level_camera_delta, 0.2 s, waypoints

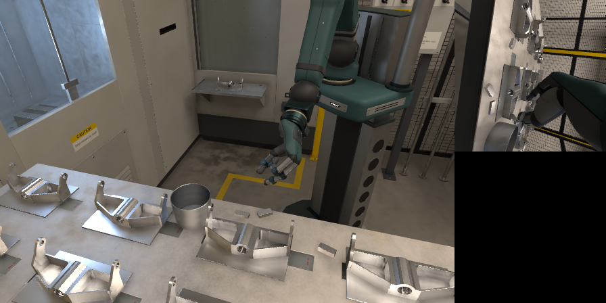R 76 437 569, -74 64 -22, 25 -4 -97, 18, tips 15 24 124, 16 70 125, 6 44 74. Camera 1453, -2 54 84, 100 4 0

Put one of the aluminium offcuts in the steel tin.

R514510487499494504501t500500500i500500500m500500500
